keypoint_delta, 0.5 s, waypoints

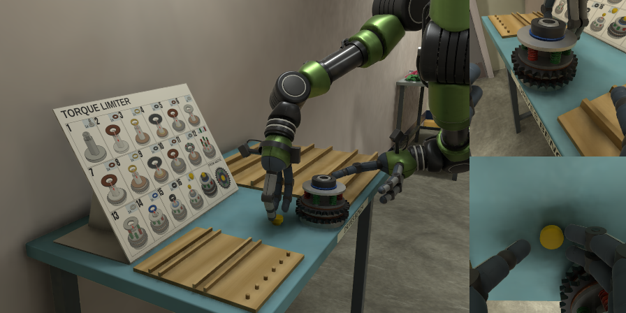R 84 355 851, 0 100 0, 40 0 91, 33, tips 0 -26 145, 12 25 147, -12 25 147. L 276 330 931, -85 26 -46, -48 0 88, 126, tips 0 73 146, 12 -72 147, -12 -73 146. Base. Camera 392, 0 28 96, 100 0 0

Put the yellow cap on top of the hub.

R502510502496500496499500505t500500500i500499500m500500500 L500500501502500495498500503t500501500m500500500 B500500500
